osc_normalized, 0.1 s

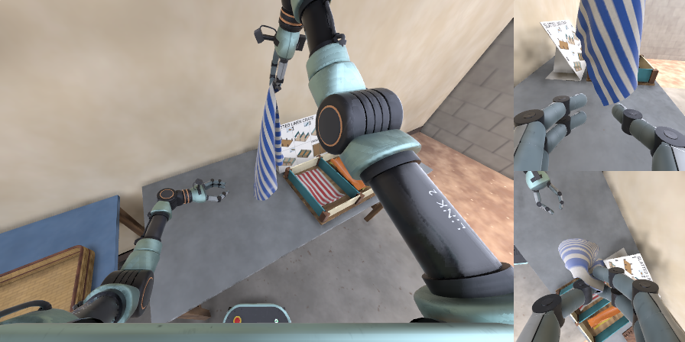R 695 -59 637, 23 14 -96, 97 0 24, 0, tips 0 -5 145, 12 1 146, -12 3 146. L 599 153 206, 45 -84 -31, -88 -47 0, 29, tips 0 24 145, 12 -23 146, -12 -23 147. Base. Head 0 48. Camera 131 0 852, 67 0 -74, 0 -100 0

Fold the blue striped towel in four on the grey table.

[0.000, 0.000, 0.000, 0.000, 0.000, 0.000, 1.00, 0.000, 0.000, 0.000, 0.000, 0.000, 0.000, 0.000, 0.000, 0.000, 0.000, 0.000, 0.000, 0.000, 0.000, 0.000, 0.54, 0.000, 0.000, 0.000, 0.000, 0.000, 0.000, 0.000, 0.000, 0.000, 0.000, 0.000, 0.000, 0.000, 0.000]
